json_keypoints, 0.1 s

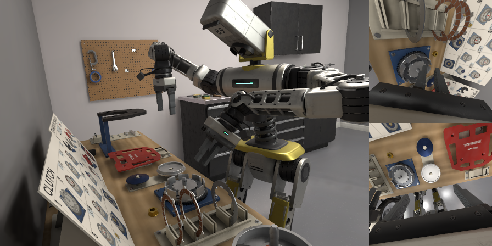R 342 -200 274, 0 0 -100, -25 -97 0, 110. L 406 48 150, 55 -33 -77, 71 -31 64, 18. Base. Camera 881 531 416, -64 -74 -22, -75 66 -7
{"right": {"points": [341.8, -200.5, 394.2, 358.7, -137.1, 274.5, 325.8, -262.9, 273.9]}, "left": {"points": [340.4, 87.4, 242.3, 419.8, 41.9, 162.3, 392.7, 53.9, 137.8]}, "base": [0.0, 0.0, 0.000]}

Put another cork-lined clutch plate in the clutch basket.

{"right": {"points": [341.8, -200.6, 394.3, 358.7, -137.2, 274.6, 325.8, -262.9, 273.9]}, "left": {"points": [380.9, 93.9, 268.4, 448.8, 58.3, 174.1, 417.8, 70.6, 155.0]}, "base": [0.1, -0.1, 0.000]}
